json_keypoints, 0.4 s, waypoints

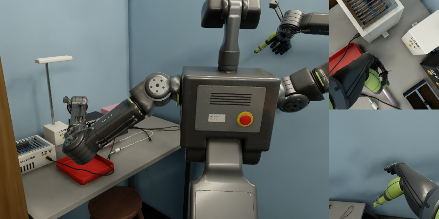R 323 -207 497, 60 44 -67, 64 -77 7, 96, tips 15 -12 123, 21 106 124, 4 106 125, -13 107 122, -28 104 102. L 297 582 58, 64 -25 -73, 50 -58 64, 0, tips 18 -34 107, 19 -53 110, 7 -45 62, -10 -44 56, -22 -42 51. Base. Camera -836 171 624, 94 3 -33, 4 -100 2
{"right": {"points": [250.6, -259.7, 577.3, 285.7, -162.2, 493.4, 359.9, -251.0, 501.5], "thumb": [14.9, -12.0, 123.1], "index": [21.1, 105.6, 124.2], "middle": [3.9, 106.3, 125.3], "ring": [-12.6, 106.7, 121.6], "little": [-28.2, 104.4, 102.2]}, "left": {"points": [220.3, 612.0, 145.3, 302.3, 576.2, 64.7, 292.1, 588.2, 51.5], "thumb": [17.9, -33.9, 107.3], "index": [18.8, -53.4, 109.7], "middle": [6.6, -45.3, 62.4], "ring": [-10.5, -43.5, 55.7], "little": [-22.1, -41.7, 51.0]}, "base": [0.0, 0.0, 0.000]}

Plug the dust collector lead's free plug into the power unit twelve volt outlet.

{"right": {"points": [251.6, -260.0, 577.0, 286.6, -162.4, 493.1, 360.8, -251.2, 501.0]}, "left": {"points": [300.6, 563.5, 128.5, 388.0, 545.1, 47.7, 375.8, 554.4, 34.8], "thumb": [20.8, -58.1, 90.8], "index": [24.7, -28.8, 88.1], "middle": [6.6, -45.0, 62.0], "ring": [-10.4, -43.5, 54.8], "little": [-21.6, -42.3, 50.6]}, "base": [0.0, 0.2, 0.000]}
